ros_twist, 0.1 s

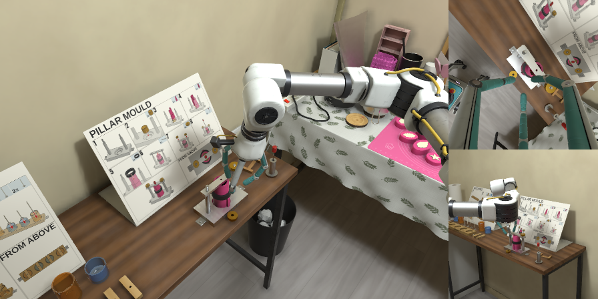R 533 -359 134, 22 -7 -97, 10 -99 10, 42, tips 0 -27 199, 24 13 199, -23 14 200. Base. Camera 279 223 798, 34 -68 -65, -90 -45 0

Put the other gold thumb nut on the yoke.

twist: {linear: {x: -0.014, y: 0.031, z: -0.056}, angular: {x: -0.38, y: 0.13, z: 1.66}}
gripper: {position: 0.042}
thumb: {thumb_x: 0.000, thumb_y: 0.000, thumb_z: 0.000}
index: {index_x: 0.000, index_y: 0.000, index_z: 0.000}
middle: {middle_x: 0.000, middle_y: 0.000, middle_z: 0.000}
cmd_vel: {linear: {x: 0.000, y: 0.000}, angular: {z: 0.00}}
